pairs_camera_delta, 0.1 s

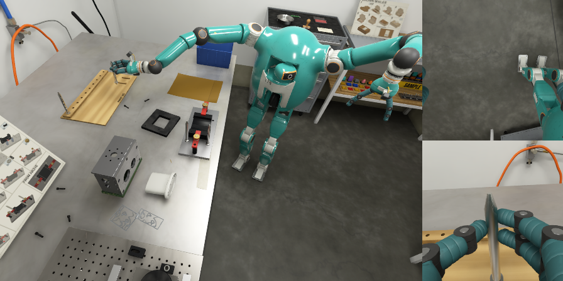R -517 -388 1259, -98 -5 18, 15 -74 66, 7, tips 0 -13 145, 12 11 147, -12 12 146. L 661 -131 1000, -7 66 74, -86 -42 29, 126, tips 0 75 145, 12 -74 147, -12 -74 147. Base. Camera 1804, 8 -66 -75

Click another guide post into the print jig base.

R: position x=+11 y=+3 z=-8 rotation rx=+0.1 ry=-0.7 rz=-0.7 grip=-7 thumb thumb_x=+0 thumb_y=+10 thumb_z=-4 index index_x=+0 index_y=-8 index_z=-3 middle middle_x=+0 middle_y=-7 middle_z=-3 | L: position x=+1 y=+0 z=+0 | base forward=+0 left=+0 turn_left=+0.0
